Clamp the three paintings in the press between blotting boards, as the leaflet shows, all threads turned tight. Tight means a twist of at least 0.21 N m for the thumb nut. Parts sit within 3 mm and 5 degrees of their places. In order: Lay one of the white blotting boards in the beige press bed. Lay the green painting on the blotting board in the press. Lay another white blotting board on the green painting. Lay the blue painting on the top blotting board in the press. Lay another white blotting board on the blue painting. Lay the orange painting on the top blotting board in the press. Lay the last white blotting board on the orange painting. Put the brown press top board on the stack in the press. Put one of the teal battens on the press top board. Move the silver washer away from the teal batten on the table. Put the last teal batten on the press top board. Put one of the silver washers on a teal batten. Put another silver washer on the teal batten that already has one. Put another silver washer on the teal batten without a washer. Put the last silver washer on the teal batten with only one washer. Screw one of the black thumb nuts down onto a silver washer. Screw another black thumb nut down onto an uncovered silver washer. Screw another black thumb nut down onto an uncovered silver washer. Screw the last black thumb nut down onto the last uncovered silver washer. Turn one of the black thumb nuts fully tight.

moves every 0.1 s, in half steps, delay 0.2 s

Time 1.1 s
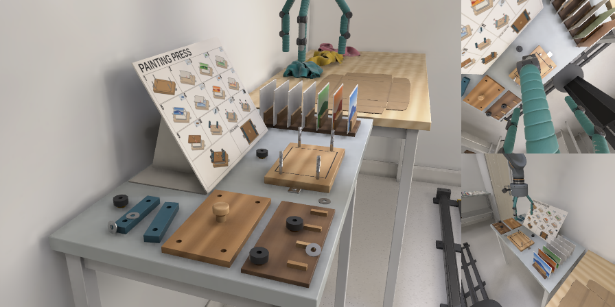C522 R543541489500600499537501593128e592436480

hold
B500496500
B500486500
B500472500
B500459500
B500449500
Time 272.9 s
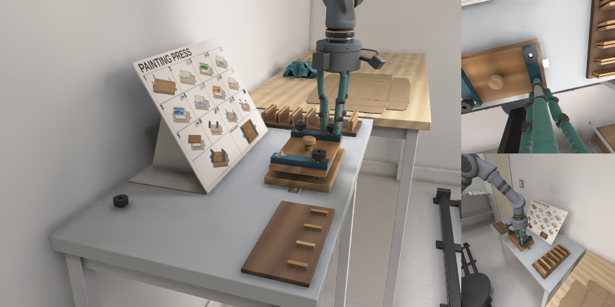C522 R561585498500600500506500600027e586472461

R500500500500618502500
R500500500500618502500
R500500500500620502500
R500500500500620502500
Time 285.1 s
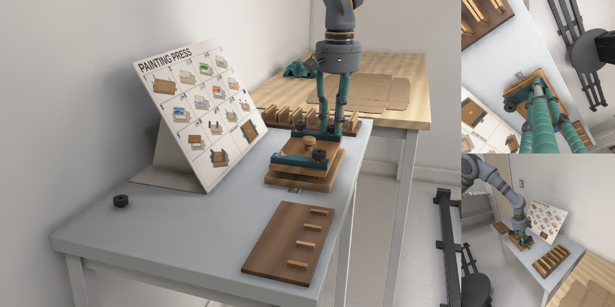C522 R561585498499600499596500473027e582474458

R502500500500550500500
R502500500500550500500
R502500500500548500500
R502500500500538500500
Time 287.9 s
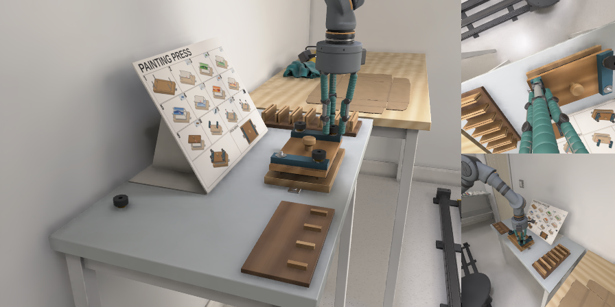C522 R561586498499600500497500400026e581476455

R500500500500494500500
hold
hold
hold
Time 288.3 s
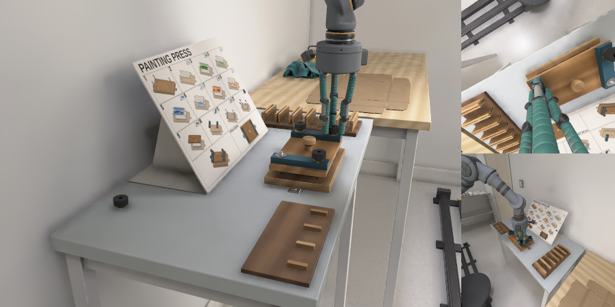C522 R561586498499600499493499400027e581476455

hold
R500500500500498500510
R500500500500498500509
hold
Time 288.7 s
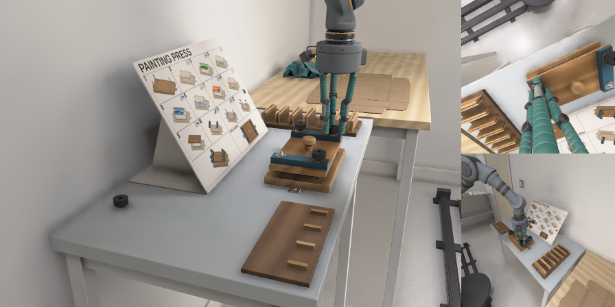C522 R561586498499600499494499400028e581476455

hold
R500488500
R500464498500498500500
R488452482500480500500
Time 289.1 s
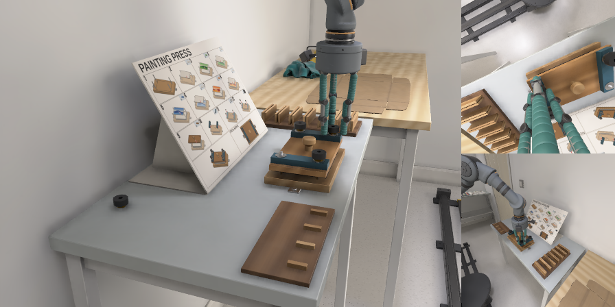C522 R561585498499600499495499400036e581476455

R466458451500446500500
R446474424500418500500
R438486411500406500500
R438492409500402500500
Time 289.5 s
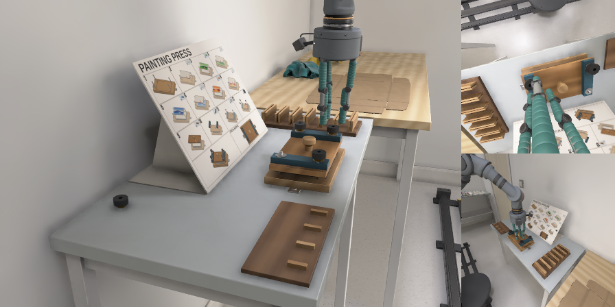C522 R554576489499600499530500404036e580470446

R440492409500400500500
R437494404500398500500
R435496402502400500500
R433496400502400500500
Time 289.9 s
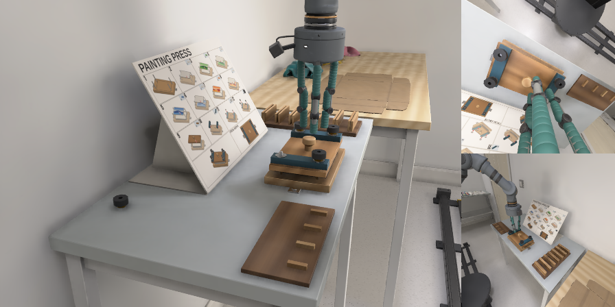C522 R543575472499600500581501442036e575466437

R431496400502402500500
R429498399504404503500
R429500399504408503500
R427502401505410505500
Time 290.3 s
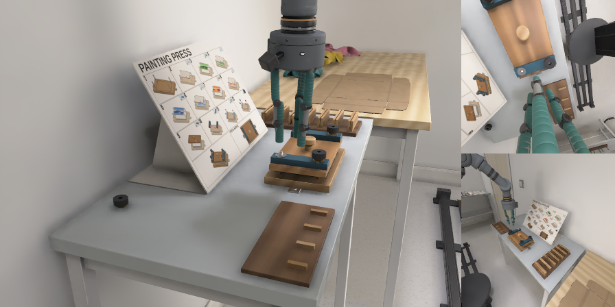C522 R528574450498600501599502512036e569464424

R418504410507410507500
R405508426511414508500
R390512450514420512500
R381518473518426517500
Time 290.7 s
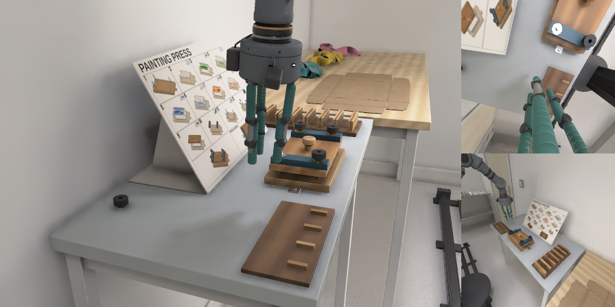C522 R511574430493600504570502572036e562465412

R377520501522436519500
R376522519521446523500
R376522535521454525500
R379522544521460525500
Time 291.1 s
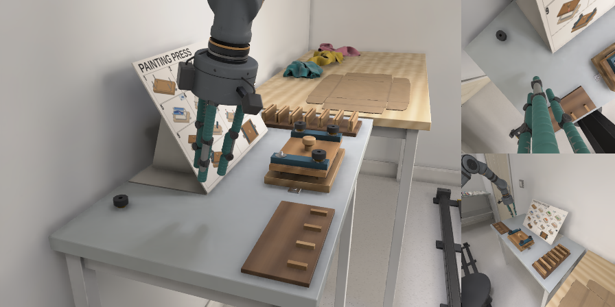C522 R483579427476596512520493598036e549476406

R381522546521462525500
R385524545519464525500
R395528542517472525500
R414530539513482524500
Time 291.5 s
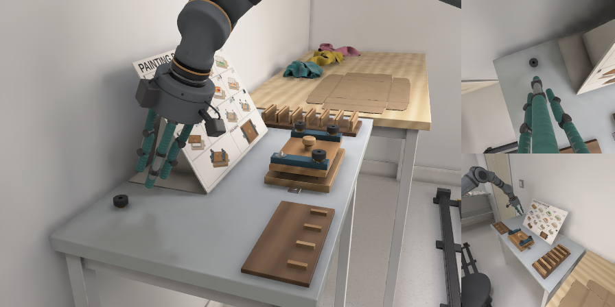C522 R458584435457589516493479598036e540490411

R437528530509492519500
R461522521504498513500
R482512512501502508500
hold
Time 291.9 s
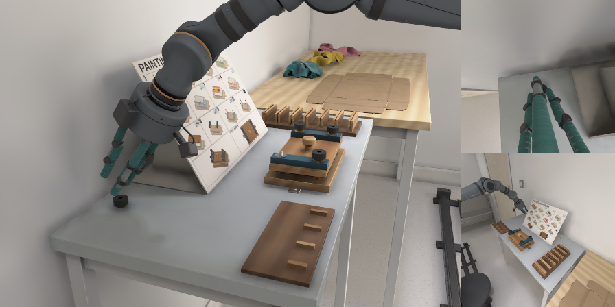C522 R444590440446582517487471595036e536502414

hold
hold
hold
hold
